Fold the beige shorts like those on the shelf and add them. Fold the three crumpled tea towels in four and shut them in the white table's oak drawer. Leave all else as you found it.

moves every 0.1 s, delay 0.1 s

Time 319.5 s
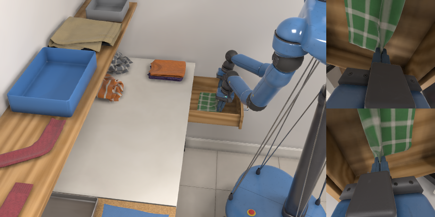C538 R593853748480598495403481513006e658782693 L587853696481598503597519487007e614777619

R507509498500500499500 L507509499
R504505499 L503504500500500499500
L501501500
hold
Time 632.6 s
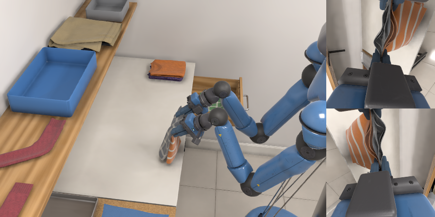C538 R520779590423564498436423508010e616804592 L515779563429563530562577484009e595806517

hold
hold
hold
hold
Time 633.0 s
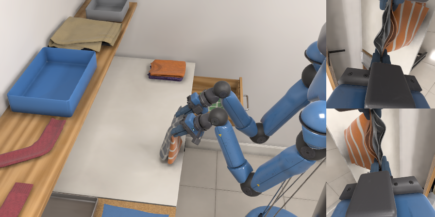C538 R520779590423564498436423508010e616804592 L515779563429563530562577484009e595806517

hold
hold
hold
hold
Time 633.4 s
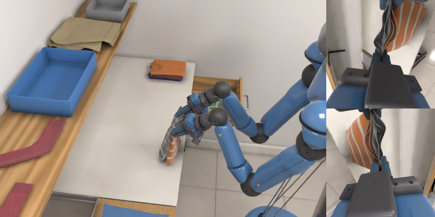C538 R520779590423564498436423508010e616804592 L515779563429563530562577484009e595806517

hold
hold
hold
hold
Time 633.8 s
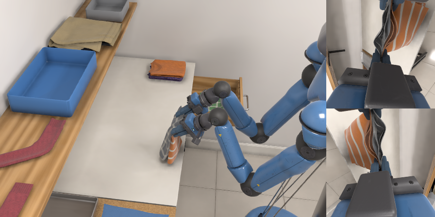C538 R520779590423564498436423508010e616804592 L515779563429563530562577484009e595806517

hold
hold
hold
hold
hold
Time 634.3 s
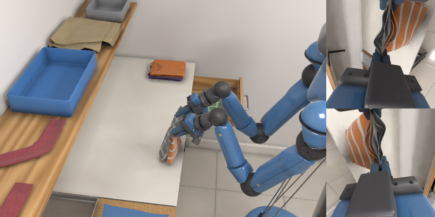C538 R520779590423564498436423508010e616804592 L515779563429563530562577484009e595806517

hold
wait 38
R501499501500502500500 L499499501500502499500
R501499502500504500500 L498499503500503499500
R500499503500505499500 L496499505500505500500
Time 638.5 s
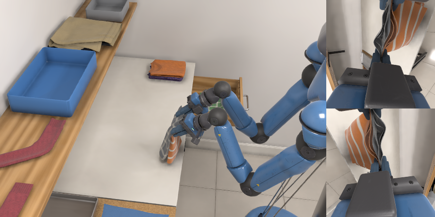C538 R520779590423563499437423509010e616804592 L514779563430564532562577483009e594806517

R501499504500507499500 L495499507500507500500
R501499505500508499500 L494499507499508499500
R501499505500509499500 L493499508499509499500
R501498505500509499500 L493499508500509499500
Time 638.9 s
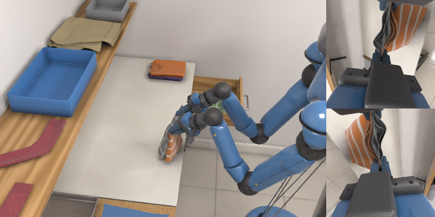C538 R520779592424565509437424517010e615803590 L512779566435565539560576475009e590804517

R502498505499509499500 L494498508500509499500
R502499505499508499500 L494498507500508499500
R501499505500507499500 L495498507500507499500
R501499504500506499500 L496499505500506499500
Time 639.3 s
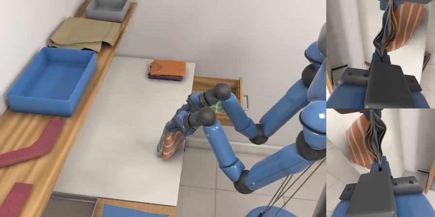C538 R521778594426566517439425524010e614803589 L509778569440566546558575469009e587803517

R501499502500504499500 L497499503499504499500
R500499501500502499500 L499499502500502500500
L500499501500501500500
hold
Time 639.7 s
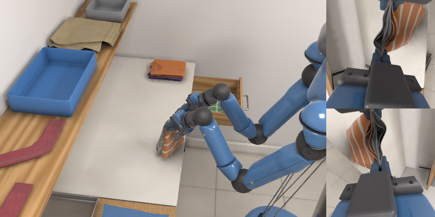C538 R521778595428566520439426528010e613802588 L508778571443566549557574465009e585801517

R501500500
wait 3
L501500500
B501500497
B503500495
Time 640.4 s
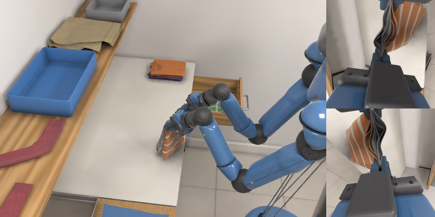C538 R521778595428566520439426528010e613802588 L508778571444566549557574465009e585801517

B504500492
B505501490
B505501488
B506500487
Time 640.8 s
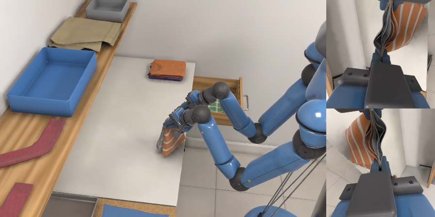C538 R521778600429566523440426529010e613802591 L507778576445566551556574463009e582801520

B507500486
B508501485
B508501484
B508500483
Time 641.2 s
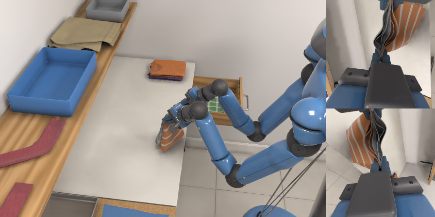C538 R521778608430566526441426532010e612802594 L506778584448566553554574461009e578801524

B508500483
B508501484
B507501485
B506500486
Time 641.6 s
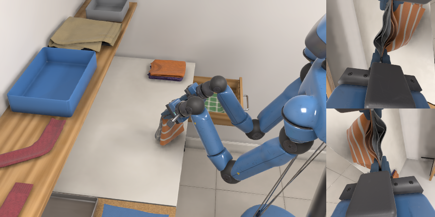C538 R521778615431566529443426535010e612802596 L505778592450566556552574458009e575801528

B506500487
B505500489
B504500491
B503500494
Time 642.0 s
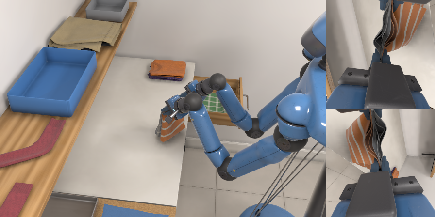C538 R522778621432566531444426537010e612802599 L505778599452566557551574457009e573801533

B502501496
hold
B503500495
B507500487
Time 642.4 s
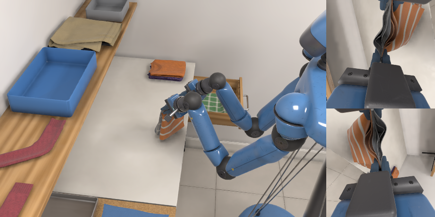C538 R522778623433566533445426537010e611802600 L505778601453566558550574456009e571801535

B512500476
B516501467
B520501458
B524501450
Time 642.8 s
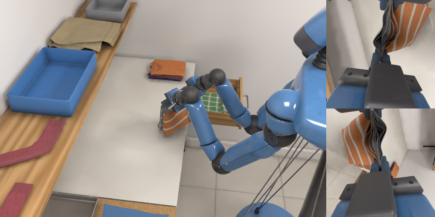C538 R524778635435566538448426542010e611802605 L506778615458566562547574452009e567801542

B527501443
B530501438
B532500433
R500500501 B534500429
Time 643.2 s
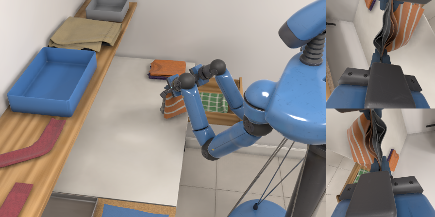C538 R534778666445566550457426552010e613802620 L511778650471566569536574444009e557801568

B536500426
B536500425
B536500425
B535500426
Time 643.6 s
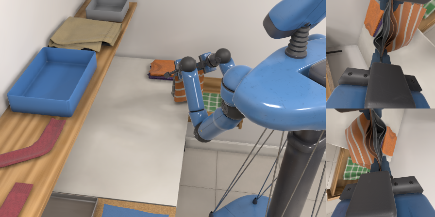C538 R552778699457567561470426560010e619802635 L527778688488566574522574437009e552801597

B533500430
B531501433
B529501439
B527501445
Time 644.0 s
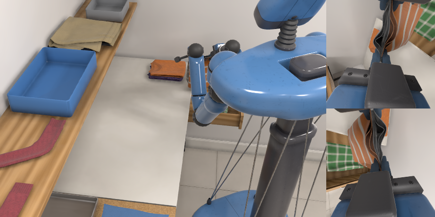C538 R575778723471567569483426565010e627802647 L548778718503566575509574434009e553801624

B523501453
B519501460
B514500469
L500498498 B510500478
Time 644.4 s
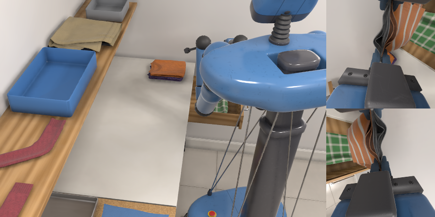C538 R589778735479567572491426566010e632802652 L562778733512567574501574433009e556801637

B505500488
hold
hold
B500500500
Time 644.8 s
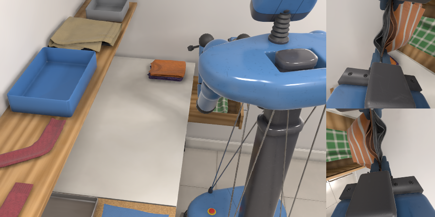C538 R594778737481567572493426567010e634802654 L566778736514566573499574433009e558801642

hold
hold
hold
hold
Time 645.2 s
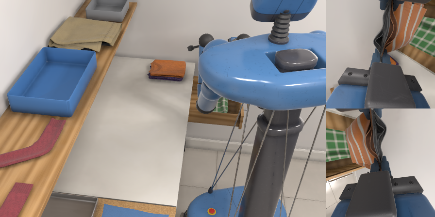C538 R594778737481567572493426567010e634802654 L566778736514566573499574433009e558801642

hold
hold
hold
hold
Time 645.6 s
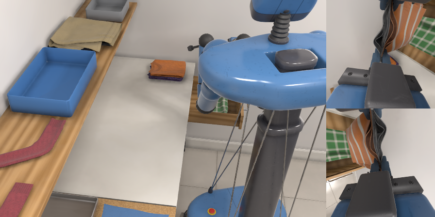C538 R594778737481566572493426567010e634802654 L566778736514566573499574433009e558801642

hold
hold
hold
hold
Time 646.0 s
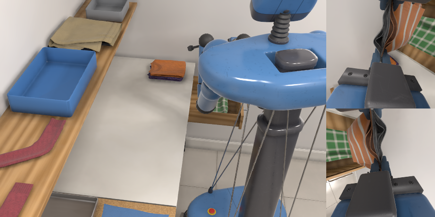C538 R594778737481566572493426567010e634802654 L566778736514566573499574433009e558801642

hold
hold
hold
hold
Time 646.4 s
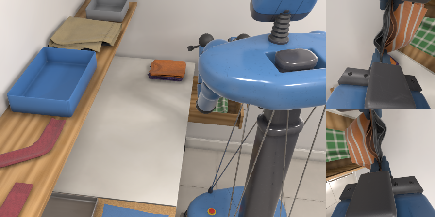C538 R594778737481566572493426567010e634802654 L566778736514566573499574433009e558801642

hold
hold
hold
hold
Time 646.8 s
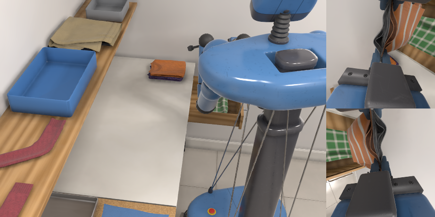C538 R594778737481566572493426567010e634802654 L566778736514566573499574433009e558801642

hold
hold
hold
hold
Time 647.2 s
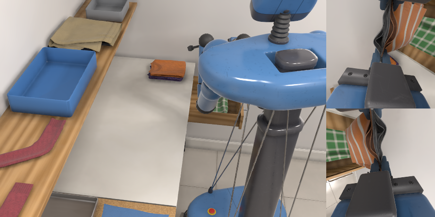C538 R594778737481566572493426567010e634802654 L566778736514566573499574433009e558801642

hold
hold
hold
hold
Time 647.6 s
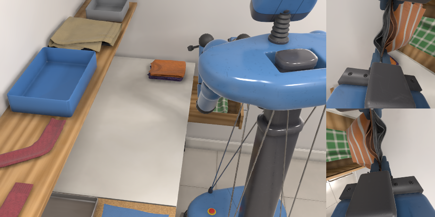C538 R594778737481566572493426567010e634802654 L566778736514566573499574433009e558801642

hold
hold
hold
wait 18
R500501504 L500501503
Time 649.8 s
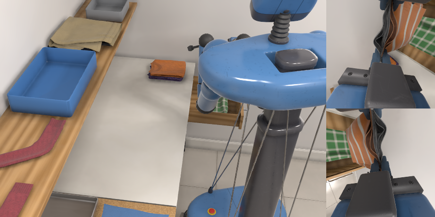C538 R594778737481566572493426567010e634802654 L566778736514566573499574433009e558801642

R500504508499500500500 L500504508499500500500
R500506512498499500500 L500506512498499500500
R499509516498499500500 L500509515498499500500
R499511517498499500500 L500512516498499500500
